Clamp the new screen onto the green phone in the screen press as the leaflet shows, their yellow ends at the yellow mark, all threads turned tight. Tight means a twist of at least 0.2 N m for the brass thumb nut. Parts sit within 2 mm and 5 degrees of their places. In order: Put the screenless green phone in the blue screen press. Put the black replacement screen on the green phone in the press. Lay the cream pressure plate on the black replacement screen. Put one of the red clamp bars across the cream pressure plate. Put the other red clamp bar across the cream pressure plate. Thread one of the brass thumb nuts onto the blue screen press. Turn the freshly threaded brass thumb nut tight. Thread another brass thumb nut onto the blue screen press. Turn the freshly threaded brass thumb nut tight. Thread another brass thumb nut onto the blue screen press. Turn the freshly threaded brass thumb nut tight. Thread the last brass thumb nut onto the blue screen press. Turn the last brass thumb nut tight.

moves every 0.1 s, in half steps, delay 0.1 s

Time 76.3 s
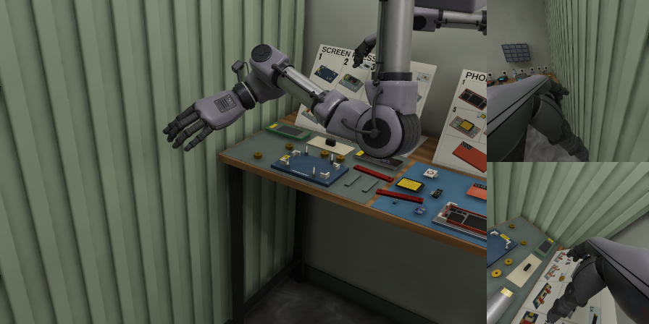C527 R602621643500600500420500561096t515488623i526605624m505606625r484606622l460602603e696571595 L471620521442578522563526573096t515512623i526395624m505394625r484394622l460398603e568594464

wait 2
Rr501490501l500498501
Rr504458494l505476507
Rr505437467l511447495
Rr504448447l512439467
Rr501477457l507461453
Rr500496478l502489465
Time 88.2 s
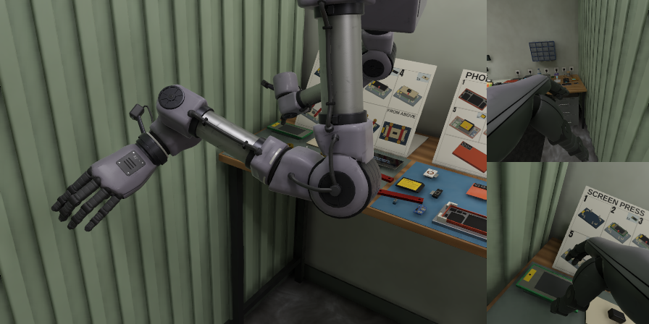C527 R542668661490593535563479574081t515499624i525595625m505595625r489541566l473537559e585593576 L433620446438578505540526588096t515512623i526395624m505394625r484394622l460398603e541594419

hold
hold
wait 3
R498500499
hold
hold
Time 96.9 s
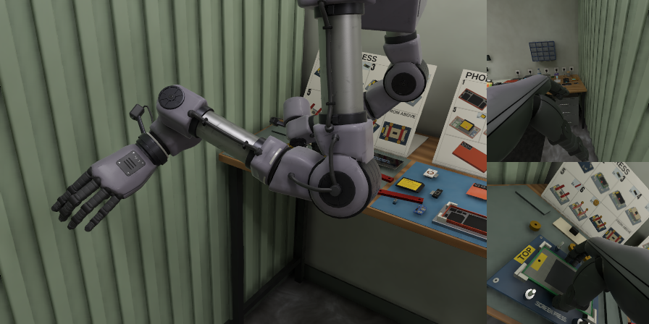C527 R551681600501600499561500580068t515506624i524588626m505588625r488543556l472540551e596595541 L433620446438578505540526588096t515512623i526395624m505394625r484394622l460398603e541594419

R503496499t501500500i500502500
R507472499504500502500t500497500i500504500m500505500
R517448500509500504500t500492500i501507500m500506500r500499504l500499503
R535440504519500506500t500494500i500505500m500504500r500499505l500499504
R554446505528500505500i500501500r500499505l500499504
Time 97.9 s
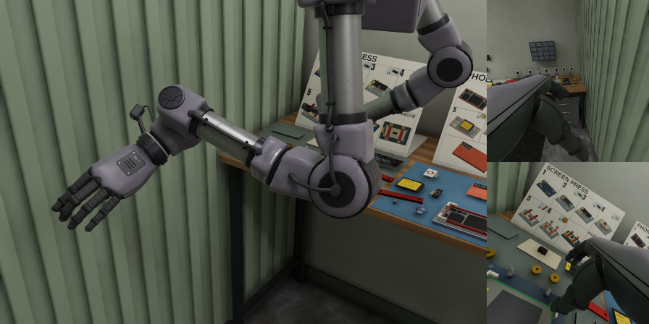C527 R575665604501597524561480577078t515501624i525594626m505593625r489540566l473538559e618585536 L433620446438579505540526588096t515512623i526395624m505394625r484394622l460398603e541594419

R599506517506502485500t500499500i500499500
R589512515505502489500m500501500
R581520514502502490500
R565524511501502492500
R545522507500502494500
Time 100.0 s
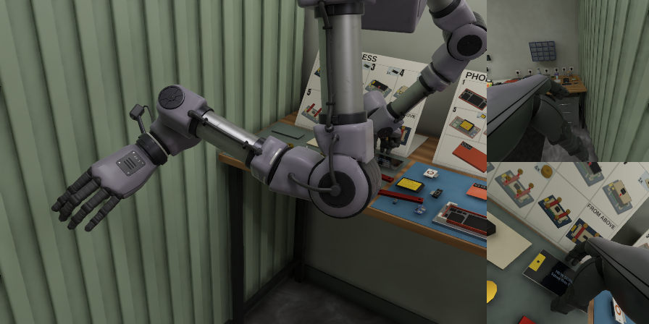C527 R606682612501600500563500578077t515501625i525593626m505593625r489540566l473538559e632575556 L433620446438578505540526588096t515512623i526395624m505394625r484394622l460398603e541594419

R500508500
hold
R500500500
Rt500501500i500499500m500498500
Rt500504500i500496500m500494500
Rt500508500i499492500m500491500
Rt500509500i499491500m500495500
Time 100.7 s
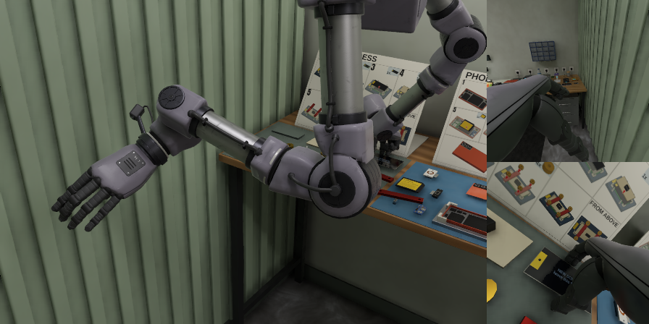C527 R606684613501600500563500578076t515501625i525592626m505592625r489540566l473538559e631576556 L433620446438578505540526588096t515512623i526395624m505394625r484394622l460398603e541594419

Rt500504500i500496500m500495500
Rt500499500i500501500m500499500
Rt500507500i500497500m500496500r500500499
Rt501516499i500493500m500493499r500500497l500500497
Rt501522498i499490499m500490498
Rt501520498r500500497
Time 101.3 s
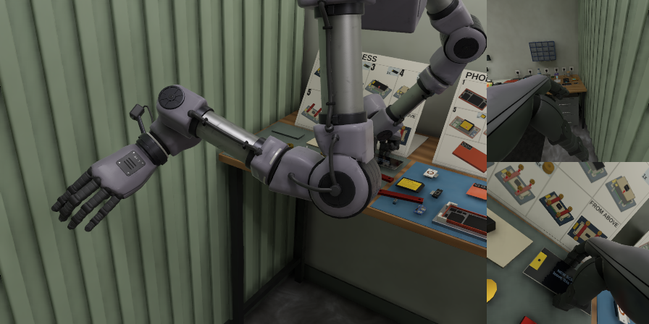C527 R606684613501600500563500578062t515508625i524585626m505585625r489540565l473538558e631576556 L433620446438578505540526588096t515512623i526395624m505394625r484394622l460398603e541594419

Rt501521498i499489499m500488498r500500497l500500498
Rl500500498
Rr500500497l500500498
R500496500m500489499l500501498
R500476500r500501497l500501498
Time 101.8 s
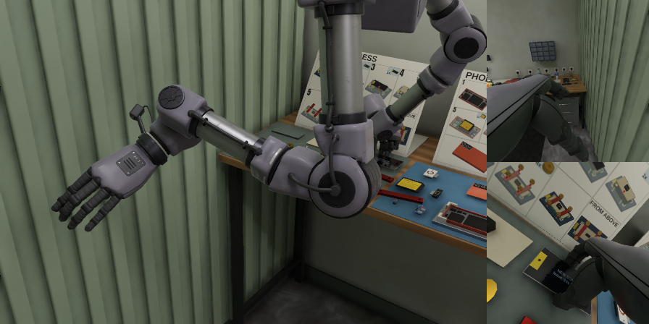C527 R606684613501600500563500578061t515508625i524584625m505584625r489540561l473538554e631576556 L433620446438578505540526588096t515512623i526395624m505394625r484394622l460398603e541594419

R498454499
R480440496r500501498l500501498
R456442491
R429462484500498500500t502520498i499490500m500490498r500501498
R411486479
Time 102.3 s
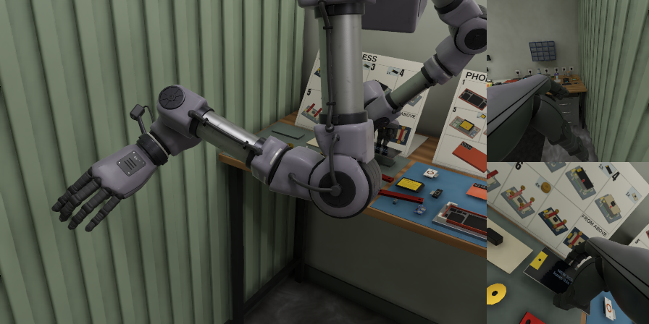C527 R602672612501600500563499578061t515509624i524584625m505584625r488542557l472540552e636571557 L433620446438578505540526588096t515512623i526395624m505394625r484394622l460398603e541594419

R401500477500498500500
R401502479500498500500
R401500479500498500500t502521498m500489498r500501500l500501499
R399500478500498500500
R400500476500498500500
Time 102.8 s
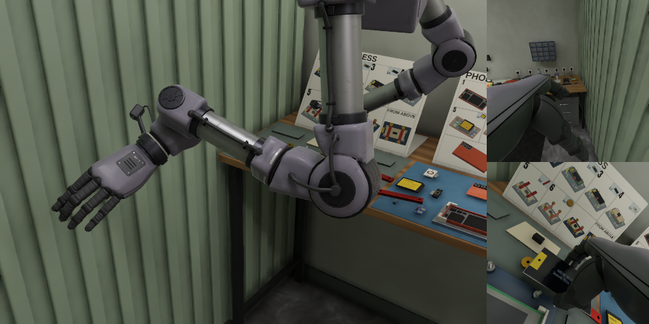C527 R577671606501600500562499579061t515508625i524584626m505584625r488543556l472540551e622584547 L433620446438578505540526588096t515512623i526395624m505394625r484394622l460398603e541594419

R403502478500498500500
R417508481500498500500
R431518485
R458530492
R484534498
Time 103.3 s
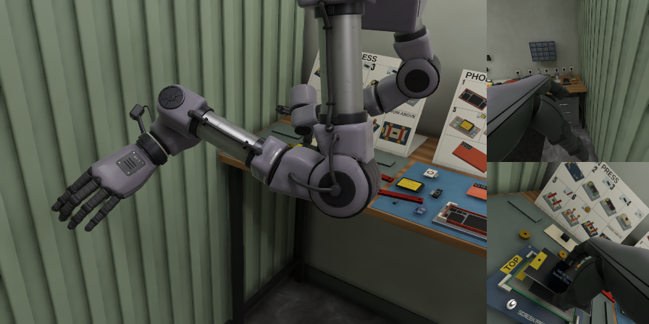C527 R554672600502600500560499580061t515508625i524584626m505584625r488543556l472541550e601593540 L433620446438578505540526588096t515512623i526395624m505394625r484394622l460398603e541594419

R498524499
R500510500
R500504500
hold
hold
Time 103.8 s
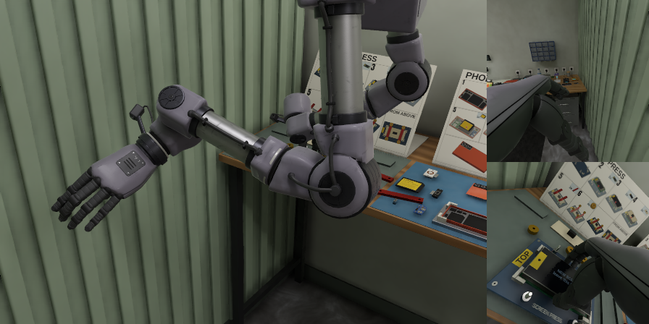C527 R551678600501600500560499580061t515508625i524584626m505584625r488543556l472541550e598595540 L433620446438578505540526588096t515512623i526395624m505394625r484394622l460398603e541594419

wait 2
R502500501500498500500
R502504501499498497500
R502506501500498496500
R500508500
R501508498
R498508499
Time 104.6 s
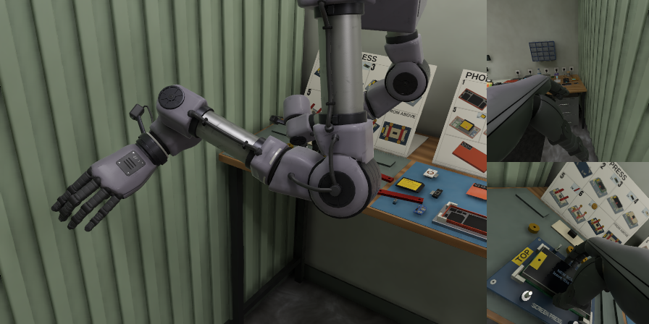C527 R552679600503600500559498581061t515508625i524584626m505584625r488543556l472541550e597595540 L433620446438578505540526588096t515512623i526395624m505394625r484394622l460398603e541594419

R498510499
R500498500
hold
hold
R500500500
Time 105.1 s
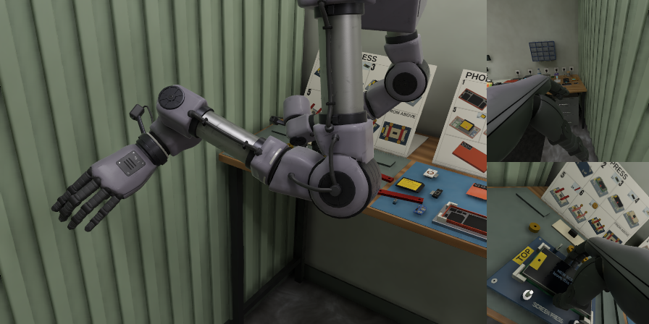C527 R552679600503600500559498581061t515508624i524584626m505584625r488543556l472541550e597595540 L433620446438579505540526588096t515512623i526395624m505394625r484394622l460398603e541594419

hold
hold
hold
R500504500501502498500
hold
R497506501
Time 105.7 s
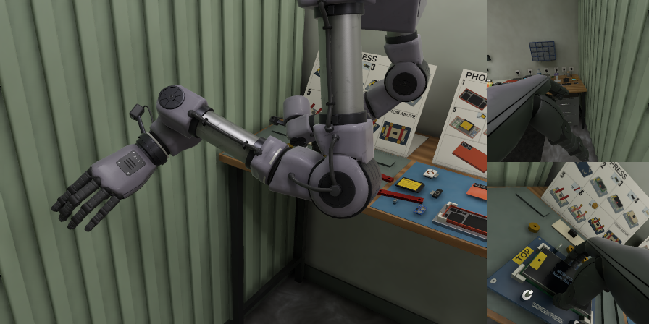C527 R552679600504600500560498580061t515508624i524584626m505584625r488543556l472541550e596595540 L433620446438578505540526588096t515512623i526395624m505394625r484394622l460398603e541594419

hold
R502506501
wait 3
R504504500t502517499i500493500m500492499
Rt501506500i500498500m500497500
Rt500499500i500501500m500501500
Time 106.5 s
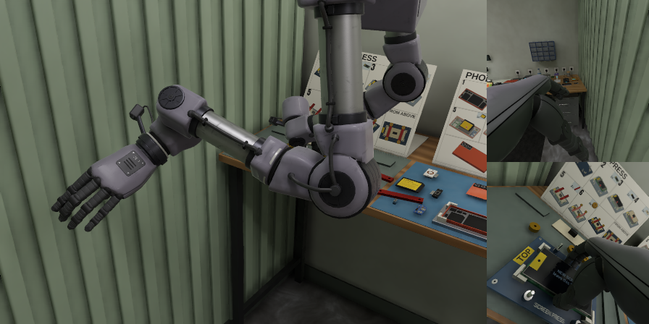C527 R551680600503600500560498580061t515508624i524584626m505584625r488543556l472541550e596595541 L433620446438578505540526588096t515512623i526395624m505394625r484394622l460398603e541594419

R502506501
Ri500501500m500501500
Rt500501500i500501500m500501500
Rt500499500i500503500m500504500
Rt500495500i501507500m500509500r500499503l500499502
Rt501495500m500507500r500497506l500499504
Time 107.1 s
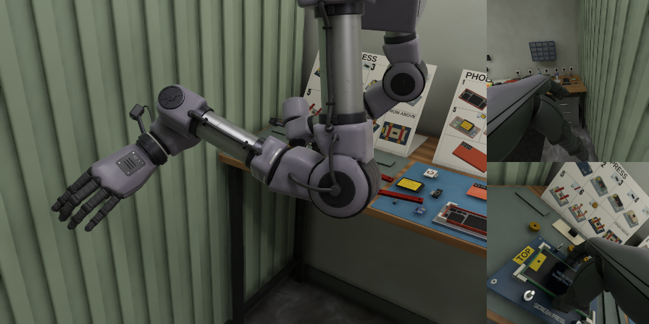C527 R552680600504600500560498580067t514504624i524586626m505586625r488543556l472541550e596595541 L433620446438578505540526588096t515512623i526395624m505394625r484394622l460398603e541594419

Rr500497507l500499504
Rt501500500i500501500r500498506l500499505
Rr500500504l500499504
R500502500t500502500m500499500r500500503l500499504
Rl500499503
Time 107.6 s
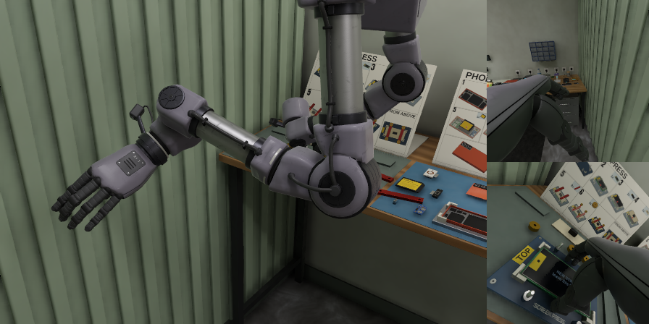C527 R552680600504600500560497580078t515500624i525593626m505593625r489540564l473539557e596595541 L433620446438578505540526588096t515512623i526395624m505394625r484394622l460398603e541594419

R500502500
hold
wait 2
R503474503504500502500
R508448507509500504500
R517440518519502508500
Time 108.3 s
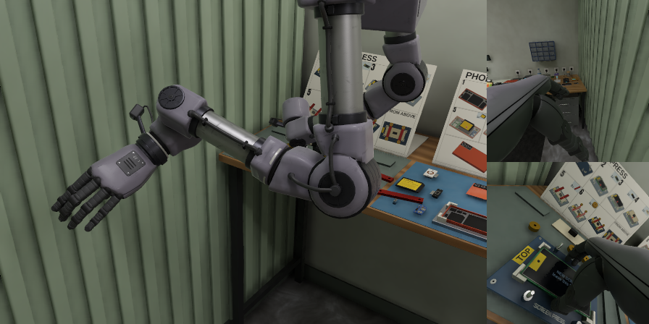C527 R552679600503600501560497580076t515501624i525592626m505592625r489540566l473538560e597595540 L433620446438578505540526588096t515512623i526395624m505394625r484394622l460398603e541594419

R524446527526502511500t500503500m500498500
R533458546529502509500t500506500i500496500m500495500
R543468565529502508500t500509500i499492500m500492500
R550482579523504503500t500511500i499490500m500490500
R552496579516504498500t500512500i499489500m500489500
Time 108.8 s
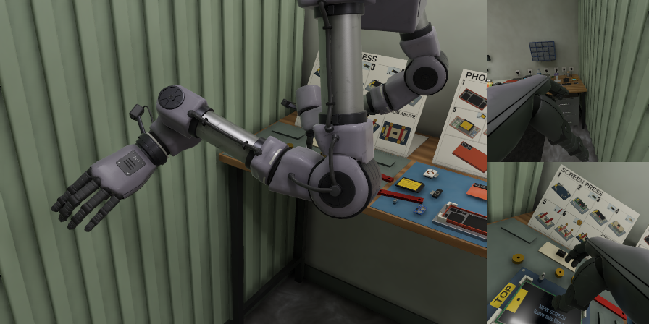C527 R559666611496597523562485577066t515507624i524589626m505587625r489540566l473538560e609591542 L433620446438579505540526588096t515512623i526395624m505394625r484394622l460398603e541594419

R549504576512504496500t500511500i499489500m500489500
R544510568510504496500t500510500i499489500m500489500
R534514555t500507500i500495500m500495500
R525516540503502497500t500502500i500495500m500496500
R515512521t500502500i500497500m500498500
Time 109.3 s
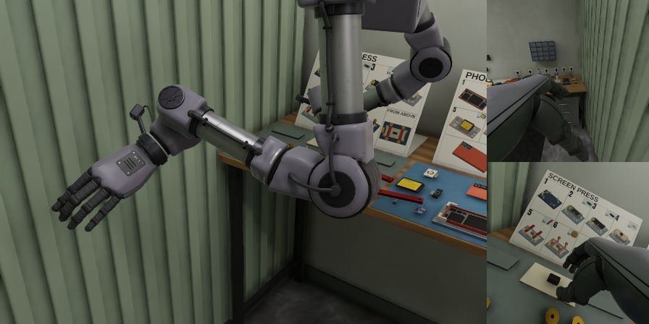C527 R571667630499595533564476573035t515522624i523573626m505572625r489540566l473538560e614588557 L433620446438579505540526588096t515512623i526395624m505394625r484394622l460398603e541594419

R505506509t500503499i500496499m500497499
R501502503t500499500i500499500m500499500
Rt500501500i500498500m500499500
Rt500506499i500496499m500497499r500500499l500500499
Rt500500501i500499500m500499500r500500501l500499500
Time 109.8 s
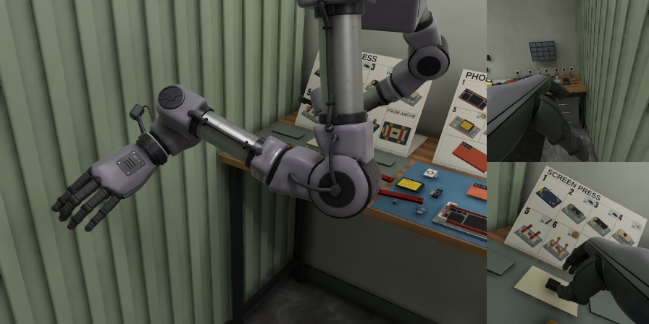C527 R573669633500594533564475572030t515524624i522569626m505569625r489540566l473538560e614588560 L433620446438578505540526588096t515512623i526395624m505394625r484394622l460398603e541594419

Rt500499500i500502500m500501500
Rt500497501m500502501r500500501
R500502500
R504514506499500508500l500501500
R506528511498498516500
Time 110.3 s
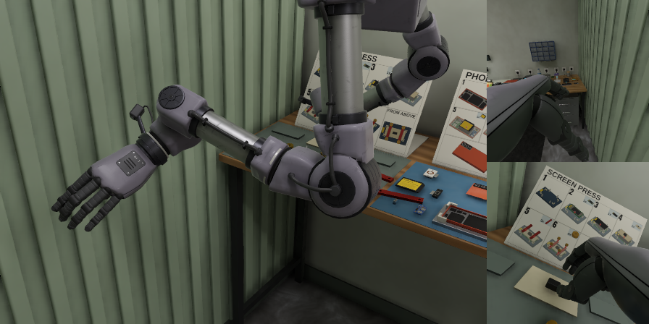C527 R573669633499594533564475572030t515524625i523570625m505569625r489540567l473537560e613588559 L433620446438578505540526588096t515512623i526395624m505394625r484394622l460398603e541594419

R508536516497496523500
R507538516497496523500
R503536514498498514500
R498530510
R495522507
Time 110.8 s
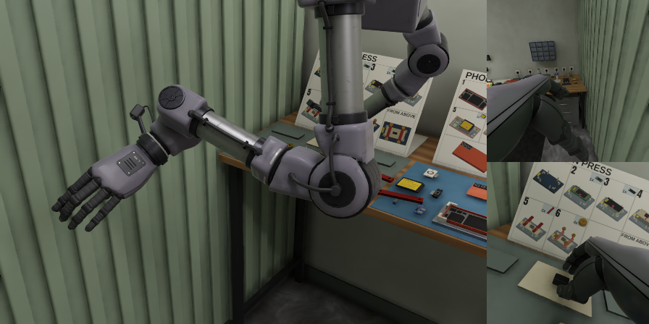C527 R574678637484594531566486574030t515524625i523570625m505569625r489540567l473538560e614587563 L433620446438579505540526588096t515512623i526395624m505394625r484394622l460398603e541594419

R498516504
R499508502
hold
hold
Rt500504500i500497500m500496500
Rt500508500i499493500m500493500
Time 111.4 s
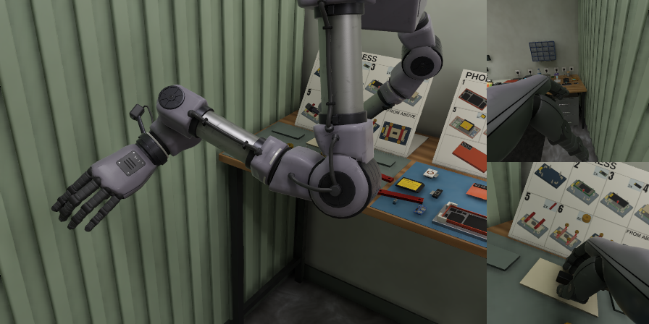C527 R573681638484594531566487574030t515524625i523570625m505569625r489540567l473538560e611589563 L433620446438578505540526588096t515512623i526395624m505394625r484394622l460398603e541594419

Rt500511500i499490500m500490500
Rt500505500i500495500m500494500
Rt500505500i500495500m500495500
Rt500504498i500498499m500498498r500500499
Rt501512496i500494498m500494497r500500497l500500498
Rt502519493i499491497m500491496
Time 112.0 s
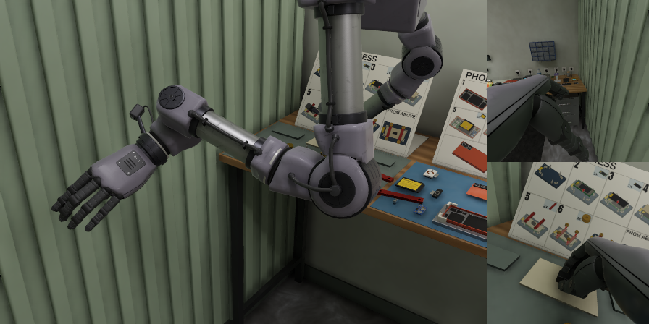C527 R573681638484594531566487574013t515533625i522561626m505561626r489540567l473538560e611589563 L433620446438578505540526588096t515512623i526395624m505394625r484394622l460398603e541594419

R499500502t502519493i499491497m500491496r500500497l500500497
Rt502519493i499491497m500491496r500500497
Rt502519493i499490497m500491496r500500497l500500498
Rr500500497l500500498
Rr500500497l500500498
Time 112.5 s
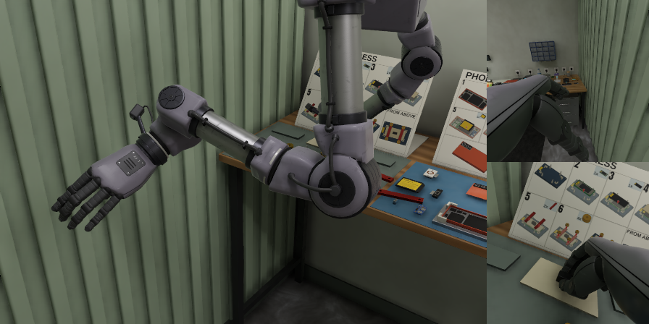C527 R573681638484594531566487574011t515534624i522560625m505560625r489540561l473538556e611589563 L433620446438578505540526588096t515512623i526395624m505394625r484394622l460398603e541594419

R500488500
R500464500r500501497l500501498
R497442492
R489428480500498500500
R476440458r500501499l500501498
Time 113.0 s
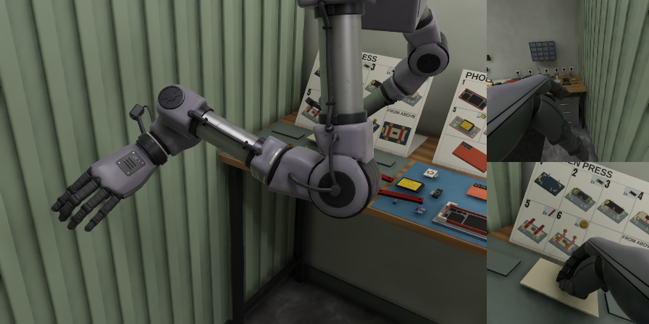C527 R573676638484594531566487574011t515534624i522560625m505560625r488541558l473538554e615586563 L433620446438578505540526588096t515512623i526395624m505394625r484394622l460398603e541594419

R463468433500496500500
R453490414500496500500
R452498411500496500500
R452500411502496501500
R450500411502494501500
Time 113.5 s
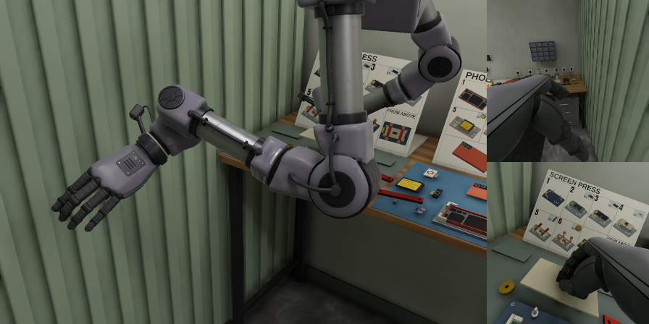C527 R565666622483594530564487576011t515534624i522560625m505560625r488542556l472540551e617587549 L433620446438578505540526588096t515512623i526395624m505394625r484394622l460398603e541594419

R452506416499494502500
R459514427r500501499l500501499
R471524449
R486534475500498500500
R498532495
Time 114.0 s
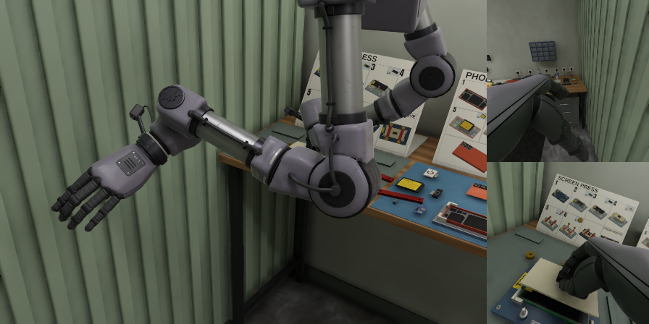C527 R553668601482594530561487578011t515534624i522560625m505560625r488542556l472540551e607589531 L433620446438578505540526588096t515512623i526395624m505394625r484394622l460398603e541594419

R502518501
R500506500
hold
hold
hold
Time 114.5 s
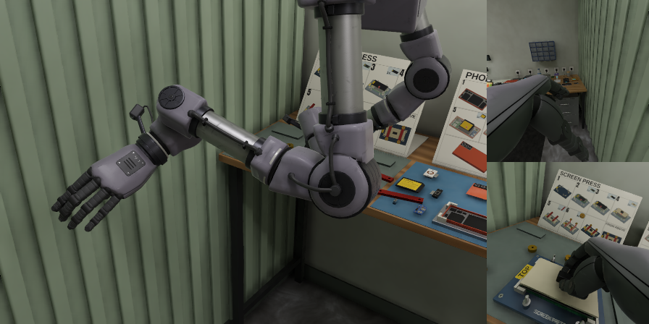C527 R552673599481594530560487579011t515534624i522560625m505560625r488543555l472541550e605590531 L433620446438578505540526588096t515512623i526395624m505394625r484394622l460398603e541594419

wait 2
R500502500
R501504498501500503500
R501506498502500505500
R503508499
R502508501
R499508502
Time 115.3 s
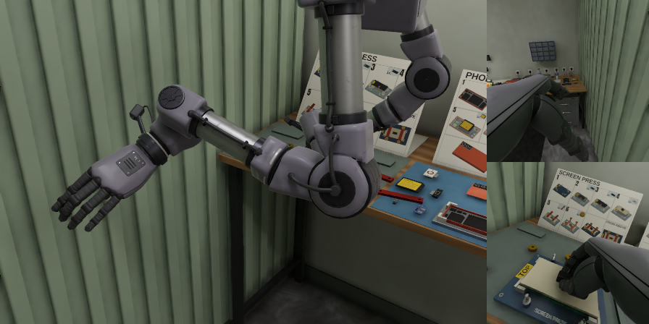C527 R552675599479593531561487578011t515534624i522560625m505560625r488543555l472541550e606590531 L433620446438578505540526588096t515512623i526395624m505394625r484394622l460398603e541594419

R499508502
R500508500
R500506500
R500500500
hold
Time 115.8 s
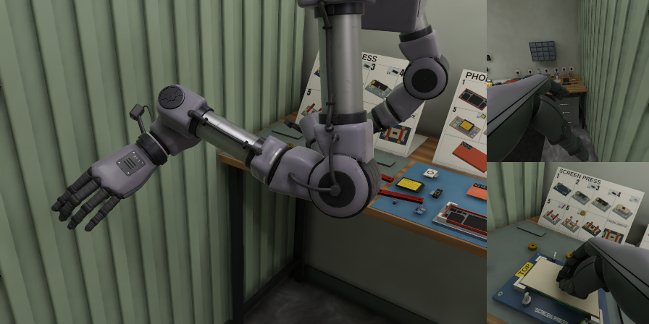C527 R552676599479593531561487578011t515534624i522560625m505560625r488543555l472541550e605591532 L433620446438578505540526588096t515512623i526395624m505394625r484394622l460398603e541594419

R500500500
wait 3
Rt502515495i499492497m500493497
R500502500t501506498i500497499m500497499
Rt500499500i500501500m500501500
hold
Ri500501500m500501500
R501496498t500499500i500501500m500501500
R505474498497502497500t500498500i500503500m500503500
R517452496495502491500t500493500i501506500m500506500r500499503l500499502
